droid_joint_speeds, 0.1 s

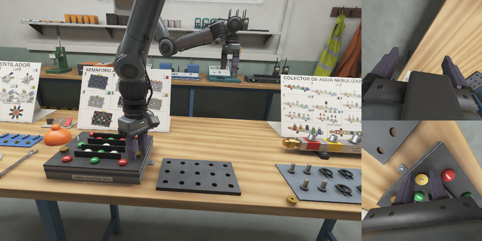R joints -36 85 -72 114 20 -27 -48, -59 -435 69, 0 0 -100, -80 -60 0, 34. L joints 24 -11 -39 89 16 -115 25, 461 -51 271, 0 0 -100, 0 -100 0, 94. Torso joints 689. Base. Camera -104 -979 399, 30 88 -38, 95 -30 4

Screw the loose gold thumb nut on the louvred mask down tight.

[0.06, 0.00, -0.06, 0.00, 0.00, 0.00, -2.04, 0.64, 0.00, 0.00, 0.00, 0.00, 0.00, 0.00, 0.00, 0.00, 0.000, 0.000, 0.000, 0.00]
